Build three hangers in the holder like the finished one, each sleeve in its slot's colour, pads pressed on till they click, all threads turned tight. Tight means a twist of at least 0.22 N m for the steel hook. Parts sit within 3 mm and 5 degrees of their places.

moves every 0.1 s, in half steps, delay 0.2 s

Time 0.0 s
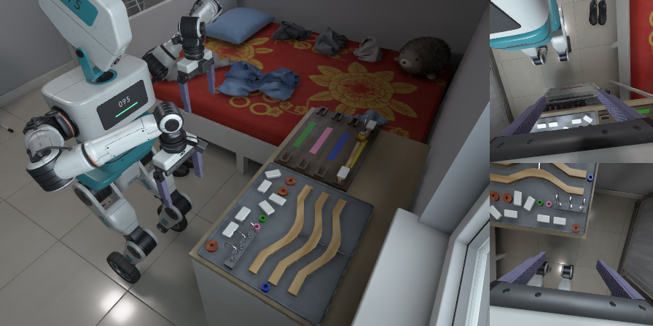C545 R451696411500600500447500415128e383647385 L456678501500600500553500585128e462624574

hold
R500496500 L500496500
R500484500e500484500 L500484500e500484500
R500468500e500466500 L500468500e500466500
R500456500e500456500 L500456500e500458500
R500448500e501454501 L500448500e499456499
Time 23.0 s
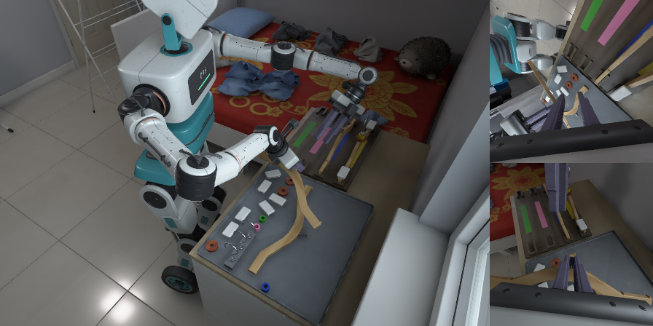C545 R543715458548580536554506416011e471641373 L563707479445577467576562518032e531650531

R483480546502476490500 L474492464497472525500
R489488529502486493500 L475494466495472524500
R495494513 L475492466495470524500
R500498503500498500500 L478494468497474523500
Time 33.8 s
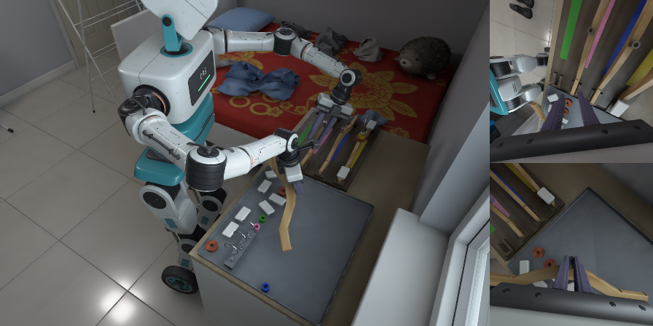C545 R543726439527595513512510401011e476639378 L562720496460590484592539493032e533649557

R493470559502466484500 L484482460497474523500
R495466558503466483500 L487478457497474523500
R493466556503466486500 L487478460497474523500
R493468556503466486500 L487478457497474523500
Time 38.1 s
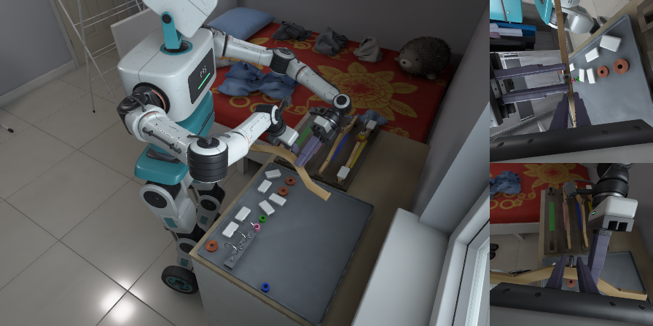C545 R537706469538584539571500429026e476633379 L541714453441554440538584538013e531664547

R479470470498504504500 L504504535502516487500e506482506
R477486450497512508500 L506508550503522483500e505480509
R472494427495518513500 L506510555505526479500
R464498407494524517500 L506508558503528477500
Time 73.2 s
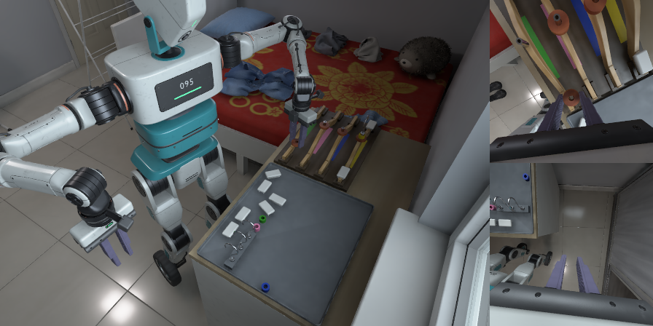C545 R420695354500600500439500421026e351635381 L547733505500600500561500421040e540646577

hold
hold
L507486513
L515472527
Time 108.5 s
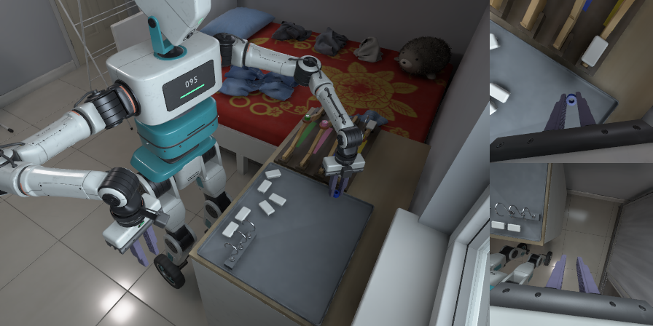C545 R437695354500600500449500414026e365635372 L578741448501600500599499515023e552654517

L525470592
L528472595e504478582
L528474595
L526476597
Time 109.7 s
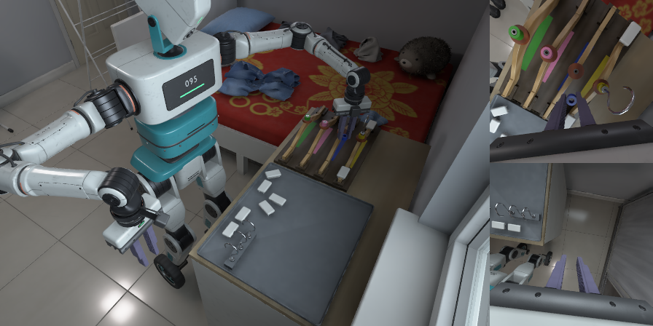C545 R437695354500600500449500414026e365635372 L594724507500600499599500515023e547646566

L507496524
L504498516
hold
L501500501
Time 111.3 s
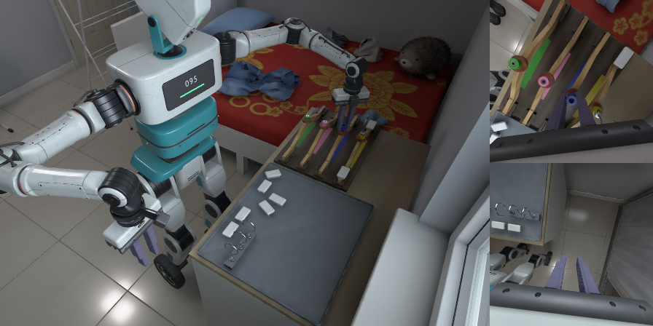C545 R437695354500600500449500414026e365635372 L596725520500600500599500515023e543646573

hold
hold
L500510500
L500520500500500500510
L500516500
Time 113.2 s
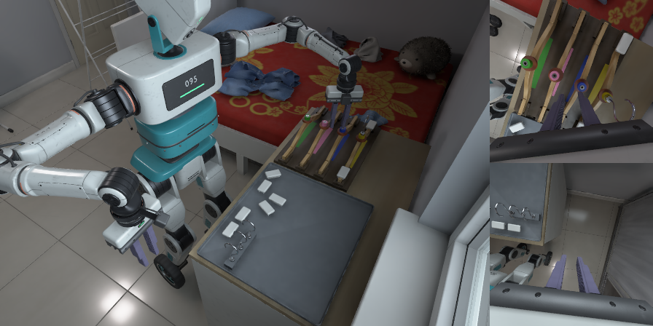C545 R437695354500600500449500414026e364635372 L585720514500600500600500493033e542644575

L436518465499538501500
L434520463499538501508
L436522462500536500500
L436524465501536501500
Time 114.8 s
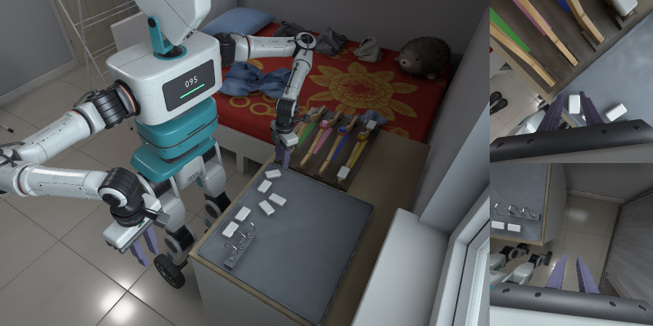C545 R437695354500600500449500414026e365635372 L529741482500600500538500408041e551652553

L480510491500510500500
L494504497
hold
L501500499499500501500
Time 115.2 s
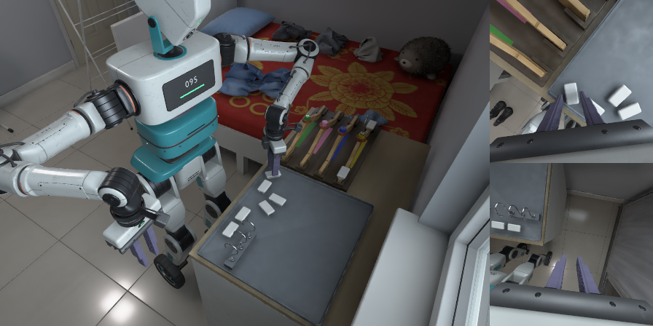C545 R437695354500600500449500414026e365635372 L523745479501600500526500403041e553655543

hold
hold
L501514501
L501526501500498500500
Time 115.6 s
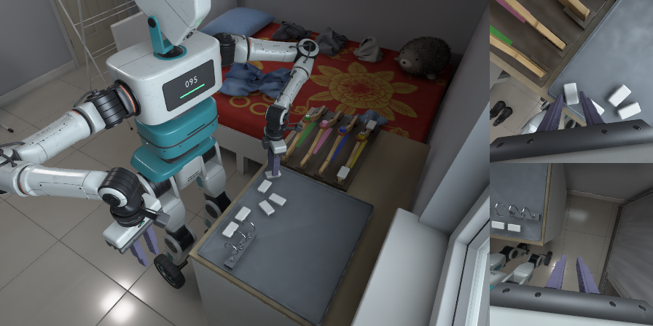C545 R437695354500600500449500414026e365635372 L523745478500600500526500403041e553655544

L500530500
L500526500
L500518500
hold
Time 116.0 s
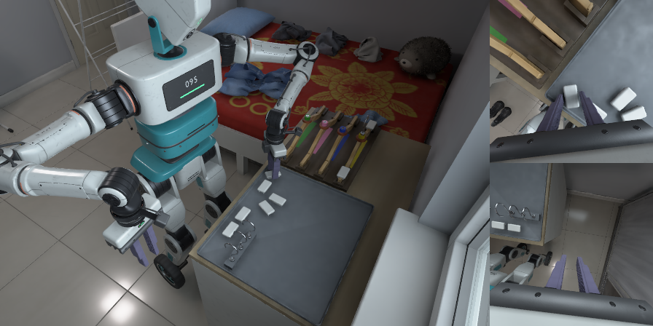C545 R437695354500600500449500414026e365635373 L523751479500600500527500404041e552658543

hold
L500500500500500500460
L500500500500500500460
L500500500500500500460
hold
L500500500500500500490
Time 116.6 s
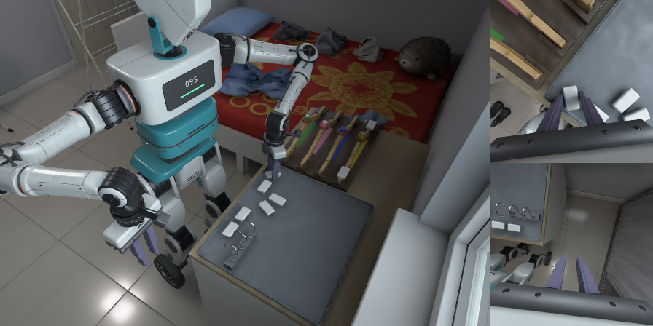C545 R437695354500600500449500414026e365635373 L523751479500600500527500404041e552658543

L500500500500500500490
L500500500500500500490
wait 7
L504482504500496500500
L511462512500490500500
L524454519500480500500
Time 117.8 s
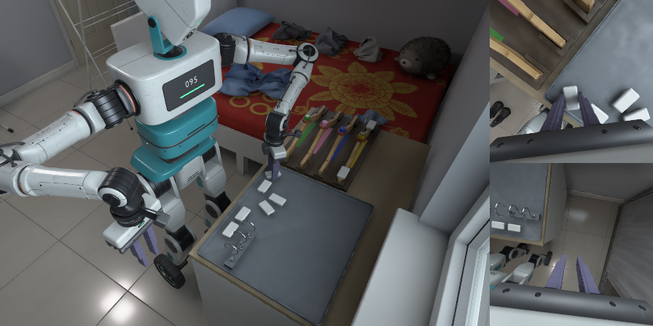C545 R437695354500600500449500414026e365635373 L523750479500600500528500404033e552657544

L535458525500472500500
L540466528501468501500
L542472529501466501500
L539478535501466499500
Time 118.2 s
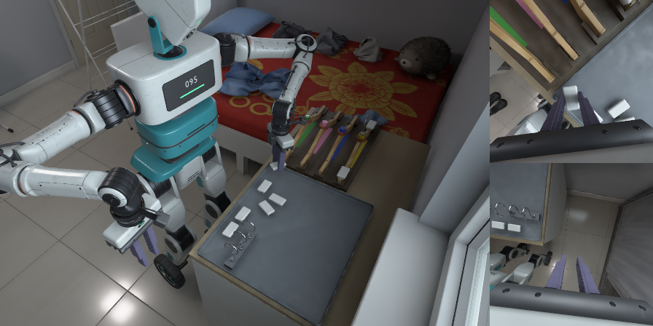C545 R437695354500600500449500414026e365635373 L530741484500600500546500411033e551652553

L530482540501466499500
L519486546500466500500
L513490548500466500500
L509496550500466500500
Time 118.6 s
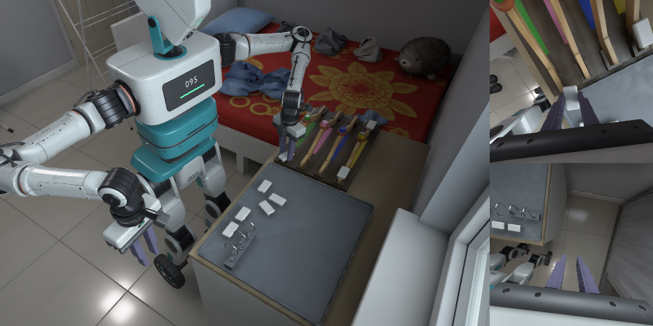C545 R437695354500600500449500414026e365635372 L537736493500600500568500426033e547650565

L507500548500468500500
L508508537501476499500
L507514521503486500500
L504510510501492501500
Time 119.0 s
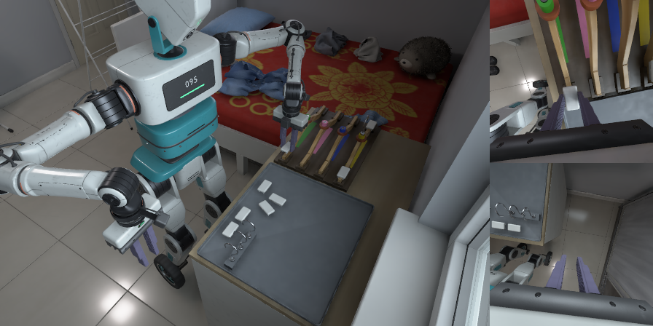C545 R437695354500600500449500414026e365635372 L539737503500600500583499444033e542649575

hold
hold
hold
L501512499
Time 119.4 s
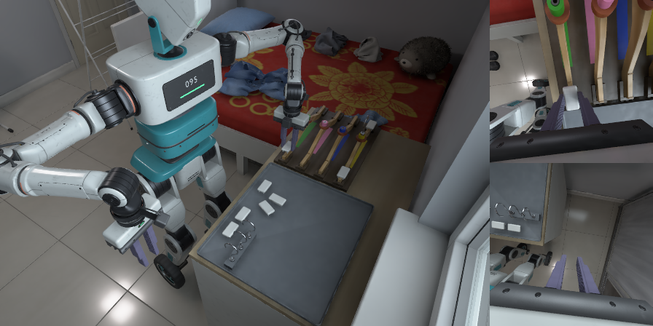C545 R437695354500600500449500414026e365635372 L539738504500600500585500447033e541649576

L501522499
L500522500
L500516500
L500514500
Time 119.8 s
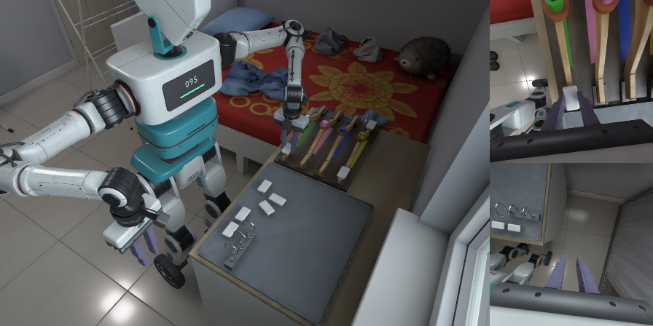C545 R437695354500600500449500414026e365635373 L539741504500600500585500447033e542650575

L500512500
L500508500
L500506500
L500506500500500500500
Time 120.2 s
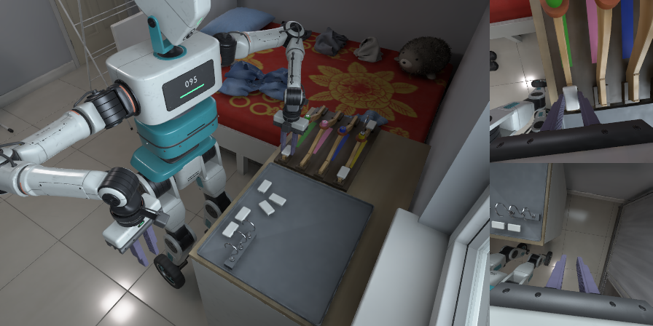C545 R437695354500600500449500414026e365635372 L539743504500600500585500447033e542650575

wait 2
L500512500
L500518500
L500524500
L500530500
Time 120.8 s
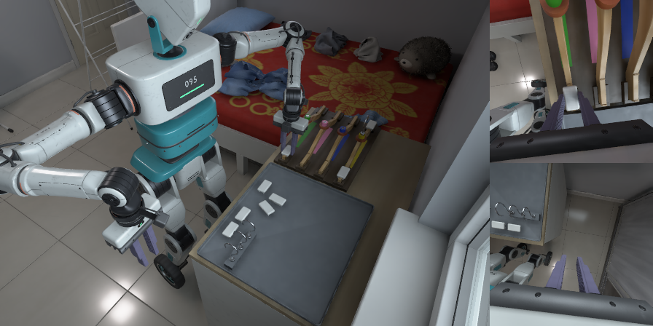C545 R437695354500600500449500414026e365635372 L539743504500600500585500447033e542651575

L500532500
L500534500
hold
hold
L500526500
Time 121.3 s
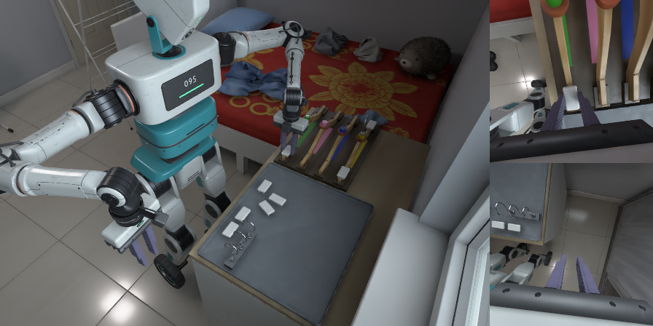C545 R437695355500600500449500414026e365635373 L539743504500600500585500447033e542651574

L500516500
L500510500
L500506500
L500504500
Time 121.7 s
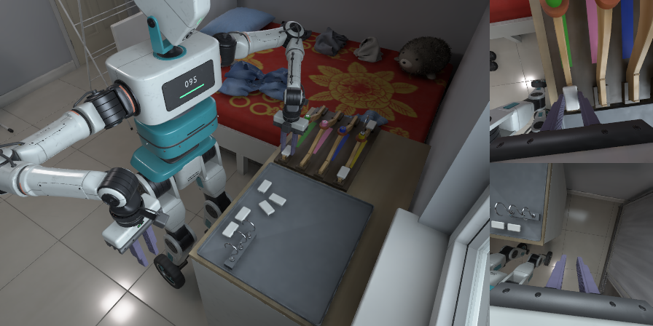C545 R437695354500600500448500414026e365635372 L539743504500600500585500447033e542651575

hold
hold
L500502500500500500510
L500500500500500500509
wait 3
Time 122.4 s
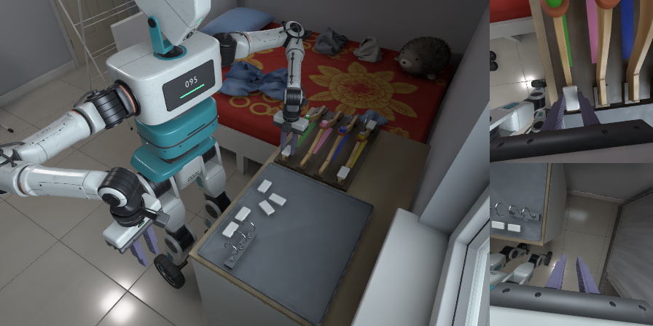C545 R437695354500600500449500414026e365635372 L539743504500600500585500447033e542651575

hold
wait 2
L497484494e503492497
L493468487e506488492
L487468463e519492468
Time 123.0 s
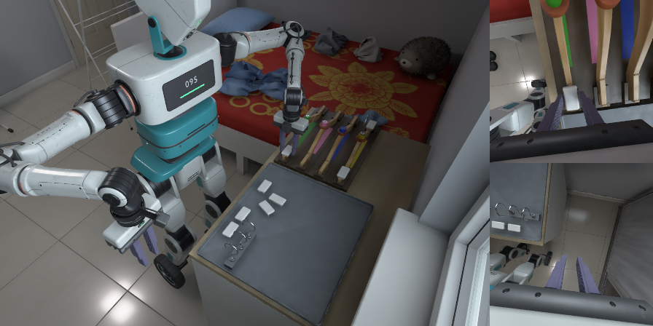C545 R437695354500600500449500414026e365635372 L539742504500600500585500447042e542650575

L479480437
L475496416
L468508406
L458514407
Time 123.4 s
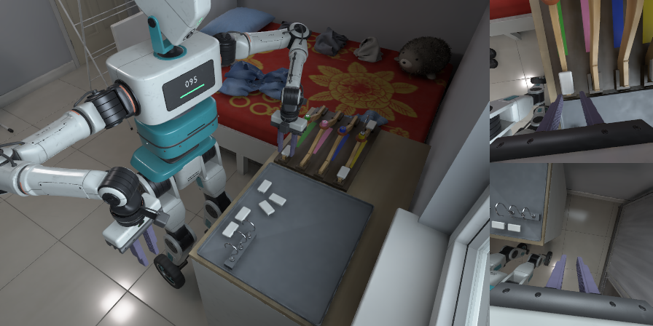C545 R437695354500600500449500414026e365635372 L535737491500600500585500447042e549650562

L445518414
L435522424
L431522431e502522404
L443518444
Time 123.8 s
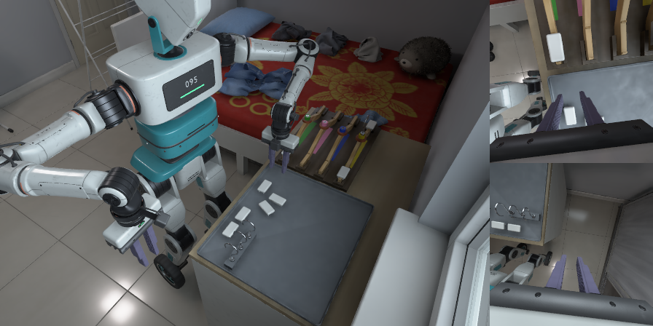C545 R437695354500600500449500414026e365635372 L523741472500600501585500447042e553656538

L460514458499502501500
L479508478
L493502493
hold
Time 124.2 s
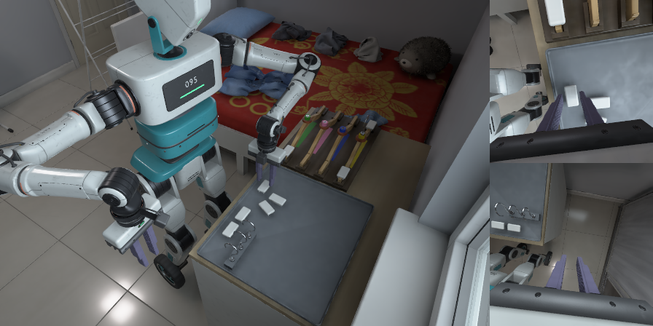C545 R437695354500600500449500414026e365635372 L514744462500600500584500446042e552659524

hold
L501514499
L501528499
L500532500
L500528500
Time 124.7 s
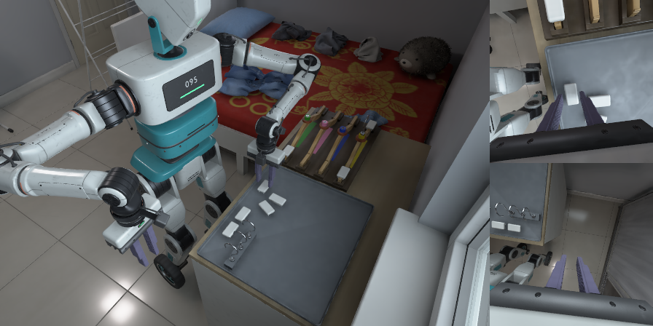C545 R437695354500600500449500414026e365635373 L514747462500600500584500446042e552661524

L500516500
L500506500
hold
hold
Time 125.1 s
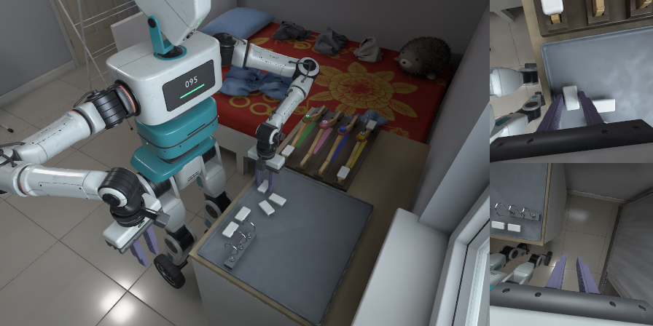C545 R437695354500600500449500414026e365635373 L514751462500600500584500446042e551663524

L500500500500498500460
L500500500500498500460
L500500500500500500460
hold
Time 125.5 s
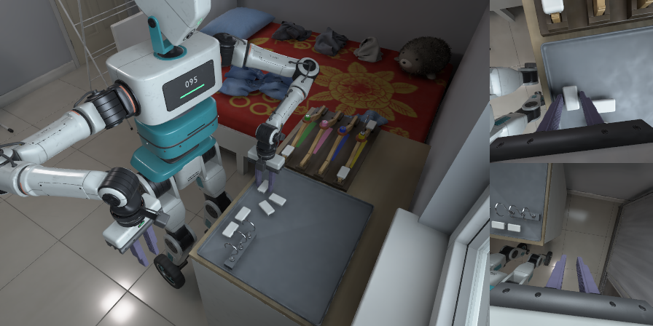C545 R437695354500600500449500414026e365635373 L514752462500600500585500447042e551663524

L500500500500500500464
hold
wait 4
L510482513
L521462527
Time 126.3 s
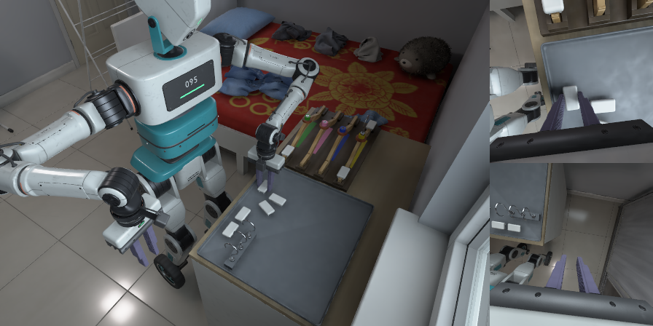C545 R437695354500600500449500414026e365635372 L514752462500600500585500447033e551663524

L539450546
L557448562
L568452568e501454596
L572456567501500499500
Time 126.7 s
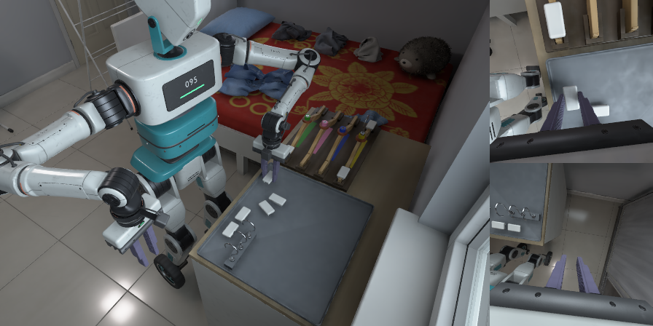C545 R437695354500600500449500414026e365635373 L521743470500600499585500447033e553658532

L575460564
L578464564
L578466567
L578466570
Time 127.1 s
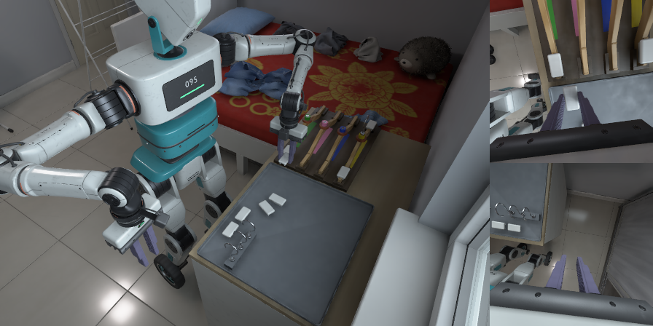C545 R437695354500600500449500414026e365635372 L539732486500600500585500447033e550649559

L575468572
L572470575
L566474581
L562476585
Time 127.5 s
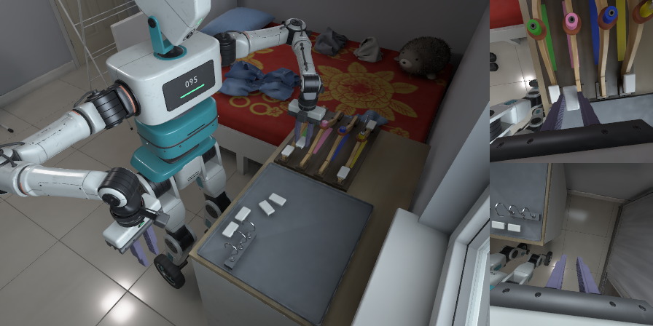C545 R437695354500600500449500414026e365635372 L555725503500600500585500447033e542646576

L555476589
L548478593
L542484598
L536488601
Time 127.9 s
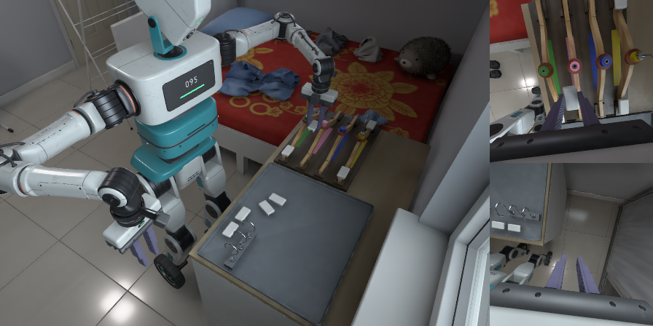C545 R437695354500600500449500414026e365635373 L568720523500600499585500447033e532645588

L532492603e452502540
Re499504499 L529494602e454508536
L528500604
L526510602
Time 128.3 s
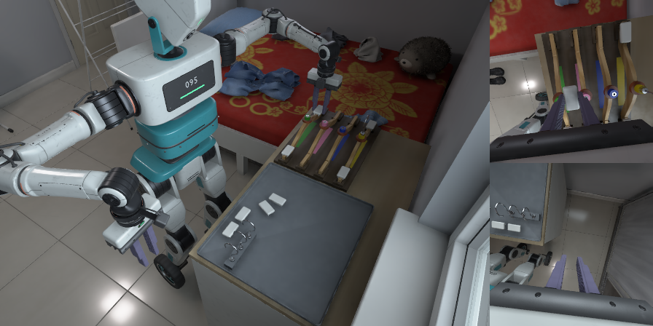C545 R437695354500600500449500414026e365636372 L575718546500600500585500447033e520645597

L526524602
L531534595
L531554581
L527570563
